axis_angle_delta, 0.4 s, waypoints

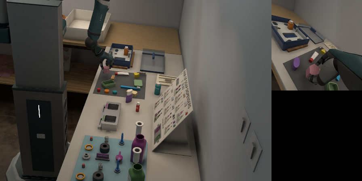R 274 -336 77, 19 5 -98, 25 -97 0, 20, tips 15 23 124, 15 71 125, 6 45 63. Base. Camera -1600 -419 1026, 86 -6 -51, -1 -100 10

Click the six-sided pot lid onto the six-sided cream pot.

position: 0.1 0.0 0.7; rotation: 0.53 -0.60 -0.59 0.1; gripper: 0.5; thumb: 0.0 0.9 -0.2; index: 0.1 -0.9 -0.2; middle: 0.0 0.0 0.0
base: 0.0 0.0 0.0
